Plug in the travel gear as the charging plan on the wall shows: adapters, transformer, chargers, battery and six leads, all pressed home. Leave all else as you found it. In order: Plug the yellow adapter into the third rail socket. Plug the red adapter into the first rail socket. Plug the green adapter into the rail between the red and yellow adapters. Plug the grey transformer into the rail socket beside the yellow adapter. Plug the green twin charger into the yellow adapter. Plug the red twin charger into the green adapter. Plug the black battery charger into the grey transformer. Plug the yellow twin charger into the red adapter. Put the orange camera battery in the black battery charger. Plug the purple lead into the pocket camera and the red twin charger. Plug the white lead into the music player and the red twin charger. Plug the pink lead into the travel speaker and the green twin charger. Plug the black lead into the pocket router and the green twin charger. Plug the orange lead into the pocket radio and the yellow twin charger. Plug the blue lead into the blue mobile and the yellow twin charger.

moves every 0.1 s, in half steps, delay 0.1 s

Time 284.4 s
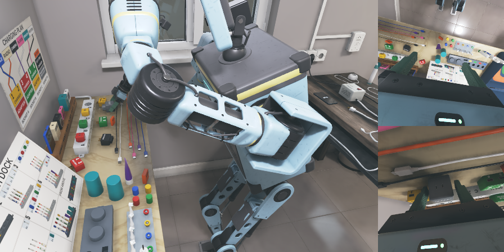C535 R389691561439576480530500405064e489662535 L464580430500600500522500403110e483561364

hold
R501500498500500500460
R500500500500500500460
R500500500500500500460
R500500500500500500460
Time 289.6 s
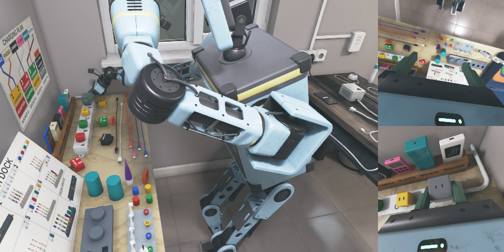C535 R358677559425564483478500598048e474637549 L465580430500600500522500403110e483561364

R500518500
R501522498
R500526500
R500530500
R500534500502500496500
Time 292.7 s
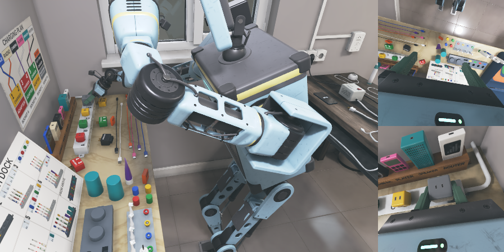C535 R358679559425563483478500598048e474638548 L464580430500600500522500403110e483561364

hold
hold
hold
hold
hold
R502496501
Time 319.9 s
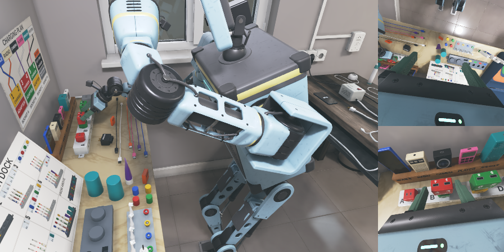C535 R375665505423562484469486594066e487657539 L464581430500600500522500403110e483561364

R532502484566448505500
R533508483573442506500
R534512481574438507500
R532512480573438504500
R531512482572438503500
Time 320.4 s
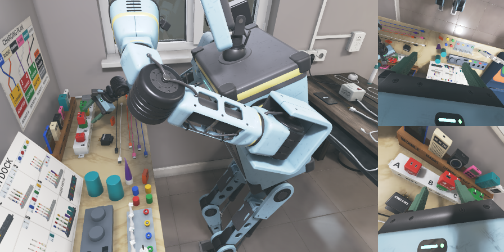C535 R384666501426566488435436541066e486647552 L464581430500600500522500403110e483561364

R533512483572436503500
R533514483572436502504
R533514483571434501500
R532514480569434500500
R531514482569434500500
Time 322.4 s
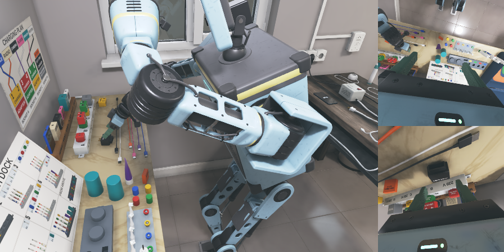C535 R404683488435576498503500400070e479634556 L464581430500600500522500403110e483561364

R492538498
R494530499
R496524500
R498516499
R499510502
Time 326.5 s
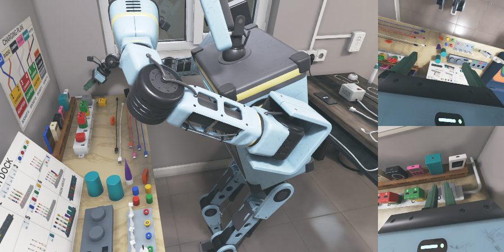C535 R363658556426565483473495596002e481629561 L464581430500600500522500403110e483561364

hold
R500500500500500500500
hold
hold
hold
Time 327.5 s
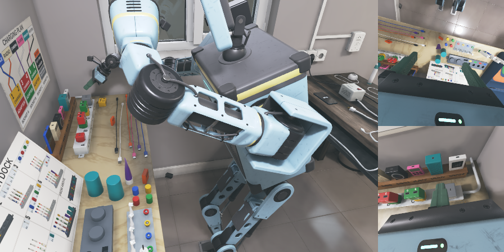C535 R363657556425564483473494596000e481629561 L464581430500600500522500403110e483561364

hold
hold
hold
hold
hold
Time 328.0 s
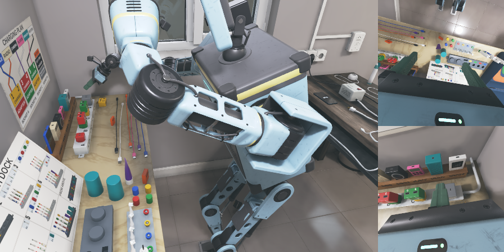C535 R363657556425564483473494596000e481629561 L464581430500600500522500403110e483561364

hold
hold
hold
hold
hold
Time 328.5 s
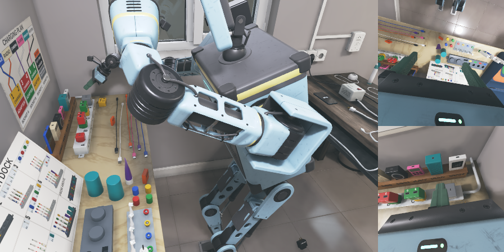C535 R363657556425564483473494596000e481629561 L464581430500600500522500403110e483561364

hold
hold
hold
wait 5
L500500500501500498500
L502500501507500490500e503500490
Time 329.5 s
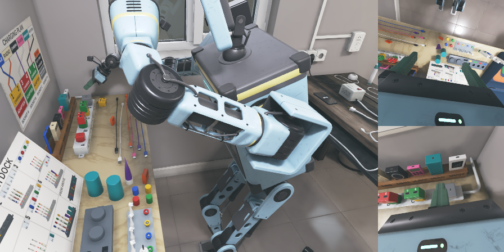C535 R363657556425564483473494596000e481629561 L464581430500600500522500403110e483561364

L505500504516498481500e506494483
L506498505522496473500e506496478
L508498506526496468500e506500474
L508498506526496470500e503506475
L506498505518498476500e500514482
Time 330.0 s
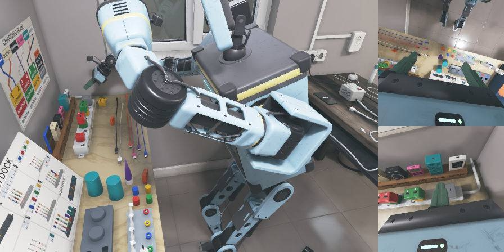C535 R363658556426565483473494596000e481629561 L466581432523595520527514405110e485561358

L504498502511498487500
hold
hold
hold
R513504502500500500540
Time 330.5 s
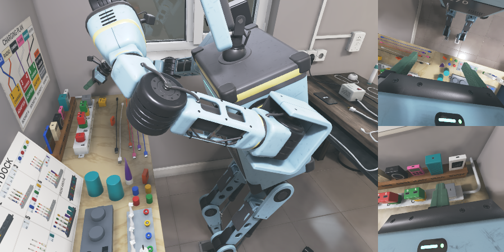C535 R363657556425564483473494596000e481629561 L466580432528593525529517406110e484562357

R531508504499502497540
R558512508500504496540
R577516511500506496540
R586518510500506496535e580442565
R589520510498504495500e572394566
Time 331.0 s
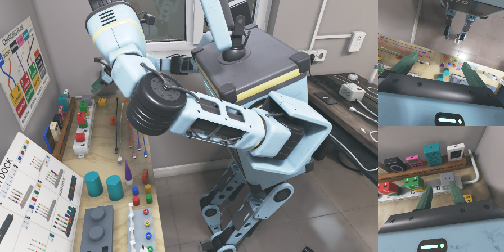C535 R377661558427566486477495597057e496623573 L466580432528593525528517406110e484563357

R590522508498504495500e554352555
R589524510498506495500e532336531 L500500500
R590526510499506493500
R587520513498506495500
R585522512498506495500
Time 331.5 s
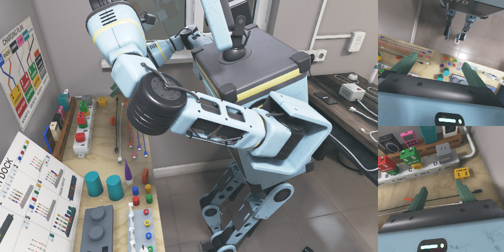C535 R403667561429570489482497598070e505586580 L466580432528593525528517406110e484562357

R582520511498506495500
R582520511500506496500
R585522512500506496500
R587524513498506495500
R598528514498508495500
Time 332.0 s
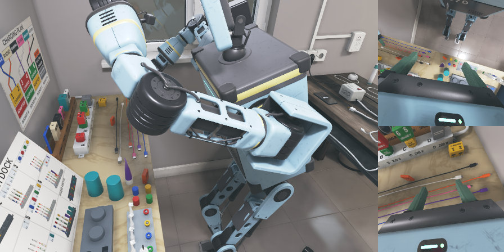C535 R423672564431572492486498599070e519581583 L466580432528593525528517406110e484562357

R608532515499508493500
R615534515499508493500
R617534516498506495500
R608534512498506495500
R598532509
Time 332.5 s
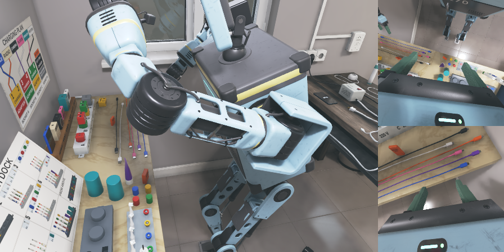C535 R452680568434575495492500600070e544584582 L466580432528593525528517406110e484562357

R579526507500502496500e579522483
R553516506499502497500
R528510502
R511504501
hold
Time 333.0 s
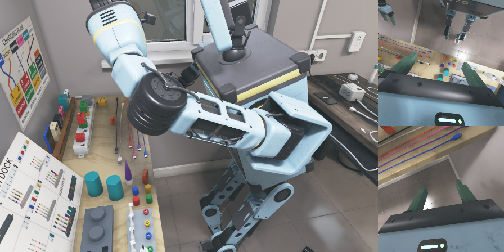C535 R467685569436577496494500600070e557587579 L466580432528593525528517406110e484562357

hold
hold
R502500501
R503504504501504498500
R509508509501508494500
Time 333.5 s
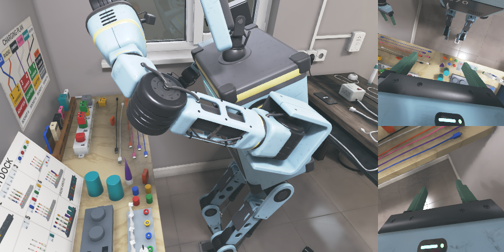C535 R468685570437577498496500600070e557587579 L466580432528593525528517406110e484563357

R516512512501512489500e497498501
R523516518499514484500e500500500
R531520519498518481500
R542524518498522477500e496496500
R553528514497524470500e495494502
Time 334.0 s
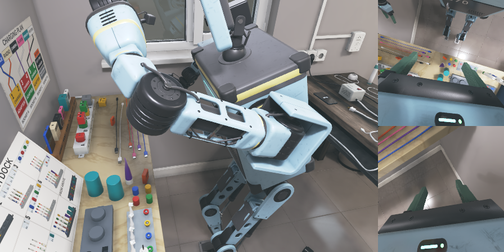C535 R475690574449586505511501599070e556587579 L466580432528593525528517406110e484563357

R563530508492524465500e492494503
R569528500490522462500e492494503
R578524491489522459500e493494501
R581518479485520457500e493494501
R579512469481516456500e492494503
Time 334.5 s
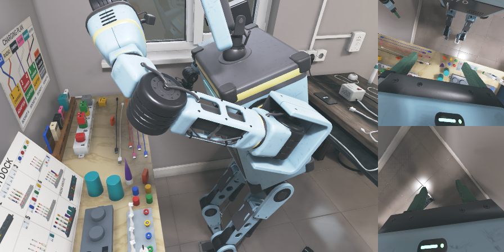C535 R494697574484599504532502595070e555585580 L466580432528593525528517406110e484563357

R576504463481514457500e490496502
R571498459479512461500e492494503
R564492455477510465500e492492503
R554488457477508469500e495498502
R542486463481506475500
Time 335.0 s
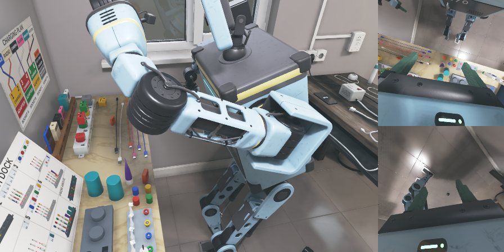C535 R513696563518597485543506590070e553584580 L466580432528593525528517406110e484562357

R530484470485506481500
R522488477486504487500
R513494486493502492500
R504498495497500496500
hold
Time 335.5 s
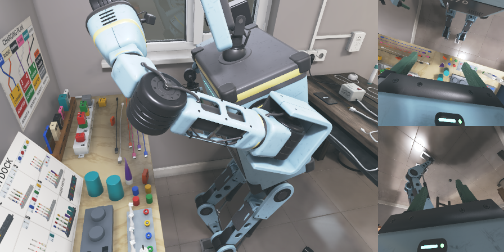C535 R518694558528593475547510588070e552583580 L466580432528593525528517406110e484562357

hold
hold
B496500500
B486501500
B472503499
B458505499
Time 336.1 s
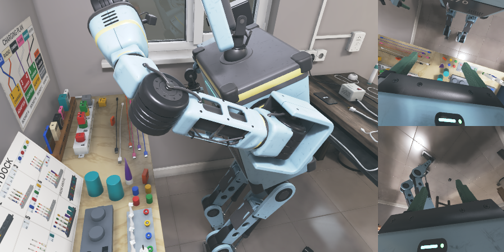C535 R523694559528593475547509588070e558583581 L470581433529592525529517406110e490562358

B448506499
B442506499
B441506499
B443506499
B450505499
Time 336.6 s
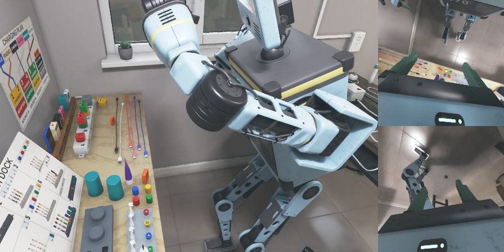C535 R557694563527593475547510588070e589583585 L505580437528593525528517405110e520562362

L498500499 B460504499
B473503500
B488501500
hold
hold
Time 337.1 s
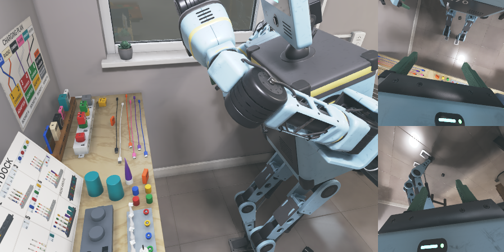C535 R567694564527593475547510588070e602583586 L515580439528593525528517405110e532562364

hold
hold
hold
hold
hold
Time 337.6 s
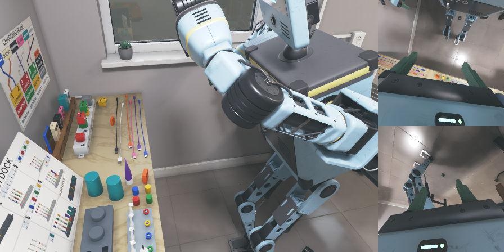C535 R567694564527593475547510588070e601583586 L514580439528593525528517405110e532562364

hold
hold
hold
R499500502
R496500505502498501500
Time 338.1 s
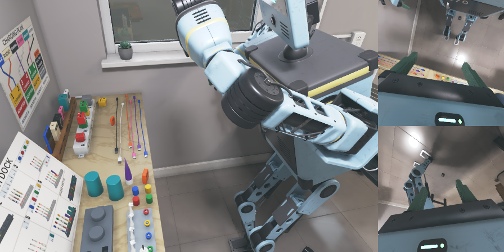C535 R567694564527593475547510588070e601583586 L515580439528593525528517405110e532562364

R490500506503496499500
R484500510505494498500e477496507
R475500515507490499500e467494509
R470500517509488500500e458496509
R464502516509486500500e455498510
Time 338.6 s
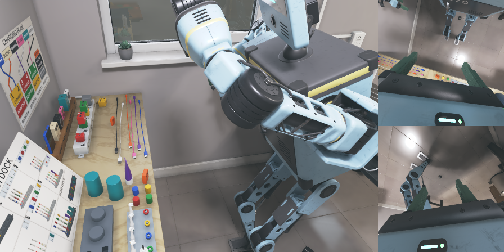C535 R561693568530594483540504592070e595583588 L514580439528593525528517405110e532562364

R455504514509484500500e446502510
R449506509511482501500e440504509
R444510502511482501500e432510507
R436516494508480502500e430518506
R432520485507480503500e423522503
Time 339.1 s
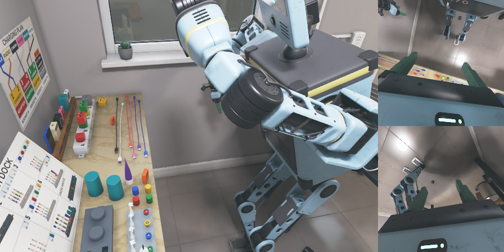C535 R547696568530595495525497597070e578585590 L514580439528593525528517405110e532562364

R430526471505480504500e420530499
R430534457502480505500e422542496
R430538442501482507500
R433542428497484507500
R438548412494486508500
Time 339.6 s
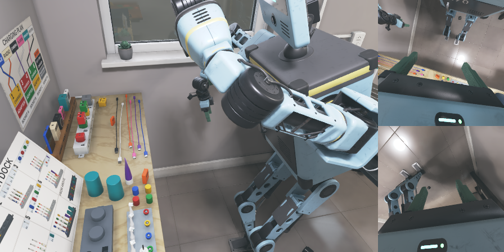C535 R528705555526597501508497600070e558598588 L514580439528593525528517405110e532562364

R448550401491490509500e448580479
R456550392487496509500e461590475
R465554379483500507500e472600471
R471550377481506507500e483602465
R481546384481512507500e500600464
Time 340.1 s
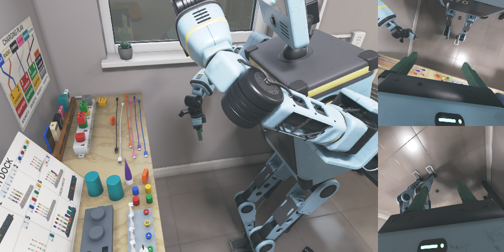C535 R518719525520597489506510599070e548622581 L514580439528593525528517405110e532562364

R490542388481518507500e516598463
R496536398481522502500e528596460
R500534409482528500500e541592457
R505534420483532498500e555586455
R511532436485536495500e564578455
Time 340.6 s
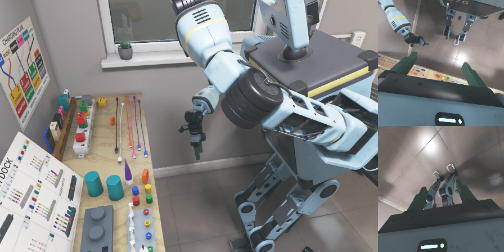C535 R517729498514594469528526592070e557648570 L514580439528593525528517405110e532562364

R517534451488540492500e574570453
R521536466491542491500e578560453
R525536481494542490500e582550455
R531538495495542487500e583542456
R537538507499544484500e584532454
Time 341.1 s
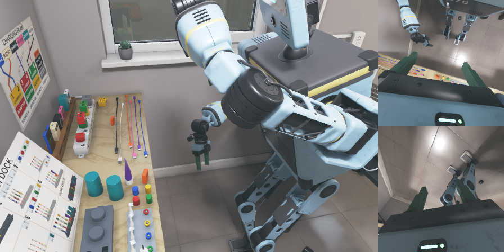C535 R524739491509590457563528572070e578663557 L514580439529593525528517405110e532563364

R541538516502542483500e581522457
R549538523503538484500e580516459
R553538528503538484500e576510461
R554534531503534484500e568504464
R554530531506530483500e560500467
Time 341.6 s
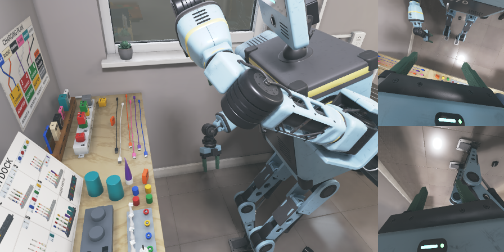C535 R537748497507589456588515544070e599667547 L515580439528593525528517405110e532562364

R554526531507528486500e554496471
R549522528506524487500e547494476
R542518523505520489500e536494480
R535514519504516491500e528496483
R524510514503510493500e520496487
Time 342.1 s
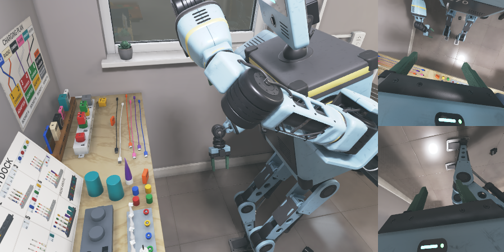C535 R550754505509591458597502524070e610666541 L515580439528593525528517405110e532562364

R516506508503506495500e511498492
R507502503501502498500
hold
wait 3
B500500499
B500500495
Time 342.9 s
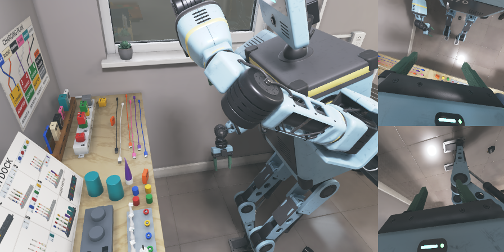C535 R551755505509591459598500522070e612665540 L514580439528593525528517405110e532562364

B500501489
B499501481
B498501474
B498502467
B498502461
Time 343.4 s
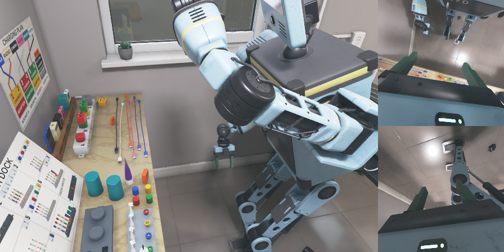C535 R556755508507591458599500516070e620665538 L515580444530593523522517404110e526562369

B498503455
B498503450
B498503444
B497503439
B497504435
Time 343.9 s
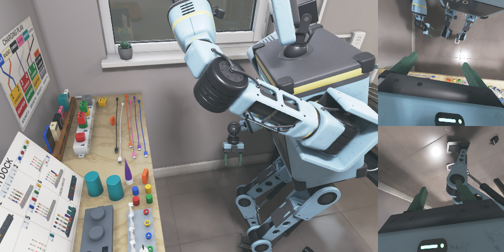C535 R569755515499591458600500497070e638665532 L517580459534593517503517401110e514562384

B497504430
B497504426
B496504423
B496504420
B496505419
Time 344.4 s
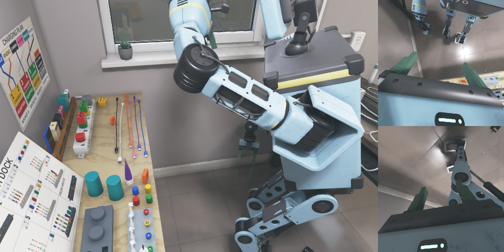C535 R593755520486591460594500467070e663665517 L526580483537593506473517405110e502562410

B496505417
B496505416
B496505415
B496505416
B497504417
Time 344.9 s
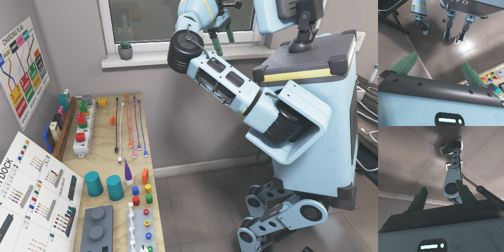C535 R616755518475591466581500442070e684665492 L542580501537593495447517417110e497562441

B497504417
B496505419
B496505422
B496504426
B497504429
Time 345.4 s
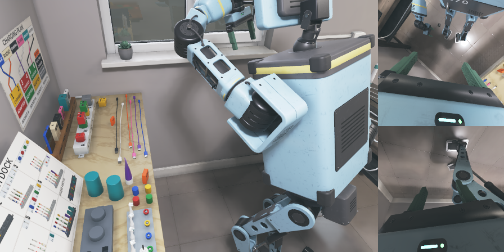C535 R639755508466591475560500420070e695665464 L563580515534593484425517436110e502562471

B497504433
B497504437
B497503443
B498503448
B498502453
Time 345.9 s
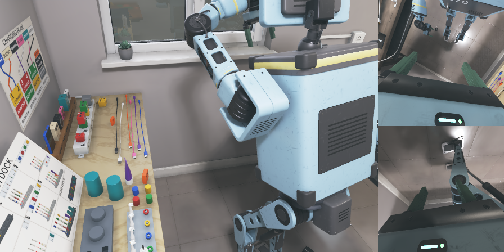C535 R654755496461591484539500408070e698665441 L581580521529593476412517456110e512562492

B498502459
B498502466
B499502472
B499501479
B499500486
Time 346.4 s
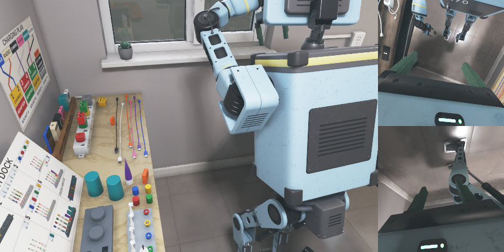C535 R661755488459591489526500404070e698665429 L593580522526593473407517468110e519562502

B500500493
R500500500
hold
hold
hold
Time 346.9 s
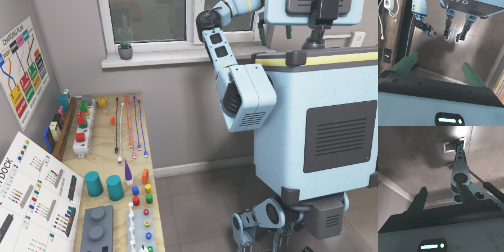C535 R662755487459591490525500403070e698665428 L594580523526593472406517470110e520562503

hold
R498500499
R490502497501506498500
R478502494501512494500e460506476
R469502491501518489500e441508467
R469502491501520489500e437504465
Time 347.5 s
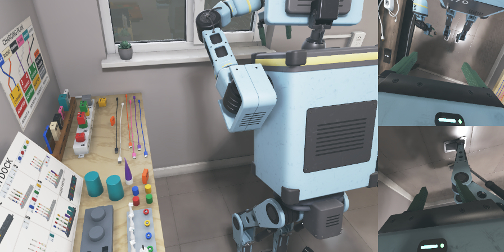C535 R658755486462592493517500401070e690666424 L594580523526593472406517470110e520562503

R475500492502518492500e445500471
R487500496501512494500e465498481
R494500499
R499500502501502498500
hold
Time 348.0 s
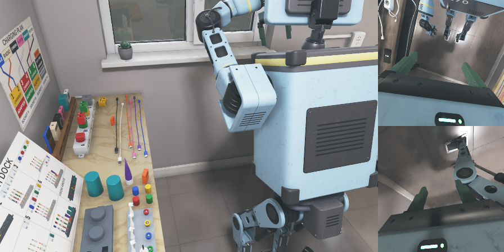C535 R654755486466594498507500400070e682666419 L594580523526593472406517470110e520562503

R501500498500500500500
R501502498 L500502500
R501512494e501508498 L499514502498500499500e505538518
R502528492498500499500e501522498 L500534504e510580534
R502544492e499536502 L499550506e514600540
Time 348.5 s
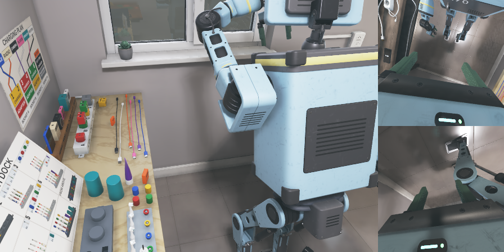C535 R654759484466594497507499400070e682668419 L594584523526592471406517470110e520571507

R500548500e497542505 L502548501500500500500e515592534
R499548502e495544506 L502546496e516586528
R499540506e496542505 L502538496e516572523
R497528510502500501500e497538501 L500524496502500501500e513548515
R497512510e498524499 L500506496e508518506
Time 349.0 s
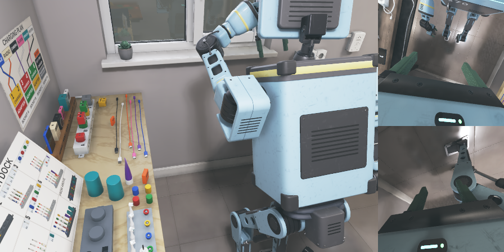C535 R654769484466594497507499400070e682679420 L594595523526592471406517470110e524592514

R497500505502500501500
L501498498
L500504500500500500500
hold
R500502500
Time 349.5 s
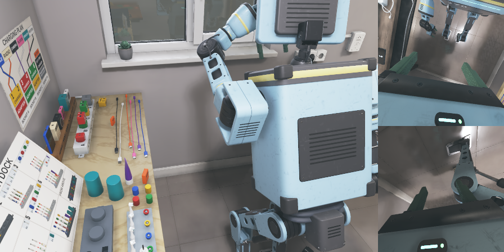C535 R654770485466594498507500400070e681680420 L594595523526593472406517470110e524592514

R501506498 L499506502
R501512498e500510500 L501514503e501514503
R502520496e500518500 L501522503e500524504
R502526496498500499500e500526500 L500528500e501532507
R500532500e499530502 L500532500e499536506
